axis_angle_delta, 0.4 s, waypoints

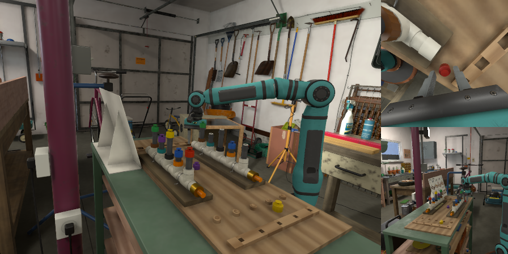R 469 -388 44, 0 0 -100, 74 -67 0, 43. Camera 1126 525 376, -55 -80 -22, -83 55 6

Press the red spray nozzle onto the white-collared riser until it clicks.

position: 0.1 0.0 -1.7; rotation: -0.82 -0.53 0.21 0.1
